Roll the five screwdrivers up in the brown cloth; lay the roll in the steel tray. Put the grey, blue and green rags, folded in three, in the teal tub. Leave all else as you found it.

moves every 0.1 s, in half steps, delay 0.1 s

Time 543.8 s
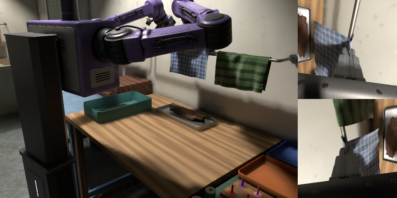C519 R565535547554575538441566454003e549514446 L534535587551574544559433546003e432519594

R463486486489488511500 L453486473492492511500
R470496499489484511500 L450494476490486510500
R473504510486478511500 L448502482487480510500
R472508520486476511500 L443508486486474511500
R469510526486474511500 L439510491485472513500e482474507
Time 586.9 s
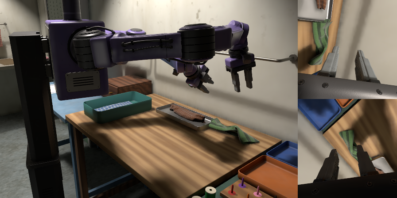C519 R592572487524597504404524485039e530520416 L566580521559561552546421540036e485531559

R500554500e500548500 L500556500e501550499
R500556500e500554500 L500558500e500554500
R499554501e500556500 L500554500e500554500
R499552501e500554500 L500552500e500554500
R500552500e500552500 L500552500e500554500
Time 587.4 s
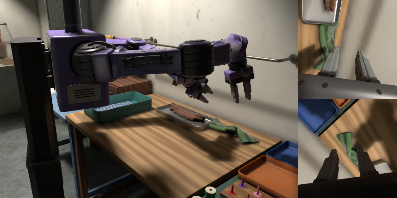C519 R592584487524597504404524485039e530530416 L566592521559561552547421540036e485542559

R500552500e500552500 L500552500e500554500
R500552500e500552500 L500552500e500552500
R500550500e500552500 L500550500e500550500
R500550500e500552500 L497552500e500550500
R500548500e500550500 L497548500e500550500
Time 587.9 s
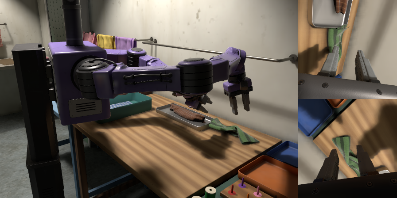C519 R592596487524597504404524485039e530542416 L566604521559561552547421540036e485554559

R500546500e500548500 L499548501e500548500
R500544500e500544500 L500544500e500544500
R500542500e500542500 L500542500e500542500
R499540499e500542500 L500538500e500542500
R499532501e500540500 L500532500e500540503
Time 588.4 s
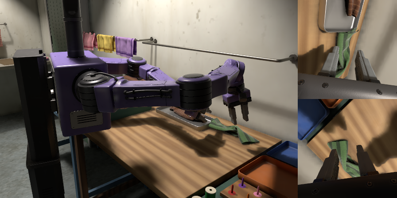C519 R592607487524597504404524485039e530553416 L566614521559561552547421540036e485564559

R499520501e500530500 L500520500e500530503
hold
hold
hold
hold
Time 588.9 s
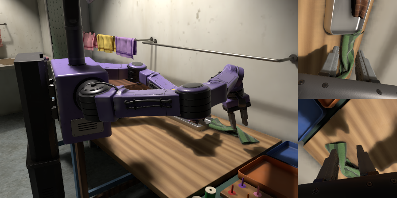C519 R592611487524597504404524485039e530558416 L566618521559561552547421540036e485570560

L500502500
hold
B505500500
B518500500
B533500500
R509508503 B540500500
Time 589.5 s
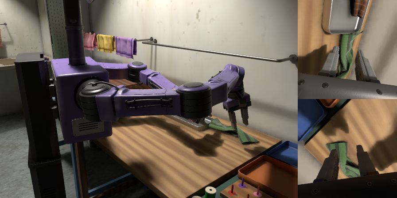C519 R593610488525597504404525485039e533559417 L568618521560561552546421540036e488570561

B537500500
B524500500
hold
hold
hold
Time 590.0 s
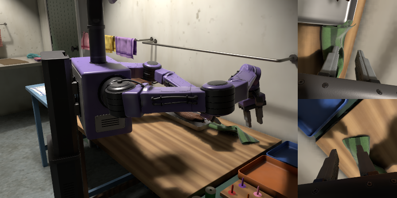C519 R610612495523597504404523484039e547559423 L584620528559562552547422540036e502570566

hold
hold
hold
hold
hold
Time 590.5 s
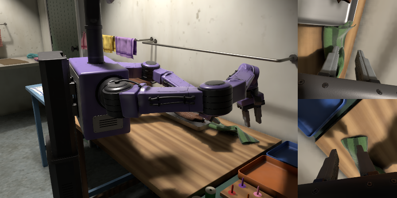C519 R608612494524597504404524485039e546559423 L583619528559562552547421540036e502570566

R494506503500502503500 L494502500490500510500
R492518506499502507497 L494506500479498521500
R489524509497504511500 L493508501472498528500
R486522509499504513500 L492508500471498530500e497506514
R486520509500504511500 L489508500473498530500e496508513
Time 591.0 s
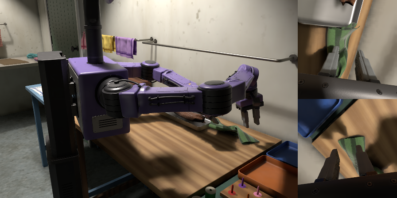C519 R607614494521598503403521486036e547559424 L581619527552572546554431548036e501569568

R484520507499504510500 L489508500473498530497e499508507
R487522507499504510500 L490508499472498531500e497506506
R487522507499504510497 L492508500471498530500e499508504
R486522509500504511500 L492508500471498530500e499506501
R486522509497504511500 L490508501471496530500e501506496
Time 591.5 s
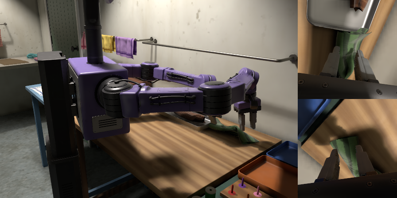C519 R603619496512599502401512489033e548561428 L579621527530592527567460562033e501571570

R486522509497504511500 L489508500472496531500e500506492
R487522507497504511497 L490508499473498530500e500512486
R487522507500504511500 L490508499472498528500
R489520506500504511500 L490508499473498527500
R490514504 L492504500480498520500
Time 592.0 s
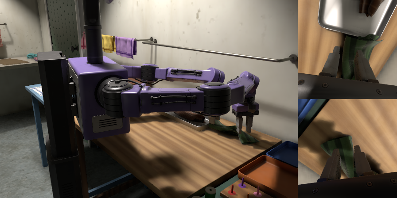C519 R600624498502600500400502492030e548563432 L577623527507600506572491569033e501573567

hold
hold
L500500500
hold
hold
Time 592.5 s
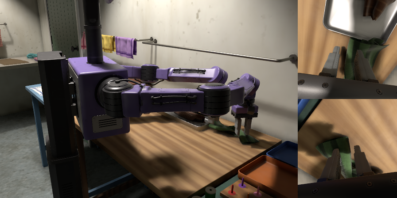C519 R599625499500600500400500493030e549563432 L576624527500600500572500570033e501573566

hold
hold
hold
R497498500
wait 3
R501512501 L500514500
R504524501 L499528499
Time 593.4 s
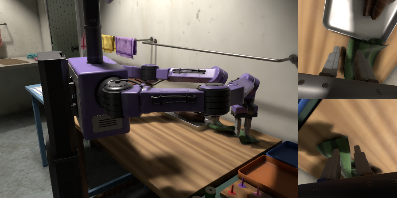C519 R599625499500600500400500493030e549563432 L576624527500600500572500570033e501573566

R504532501 L499536499501500501500
R503530500 L499536499
R500528500 L499532499
R499526499 L499528499
R500522500e501516504 L499524499
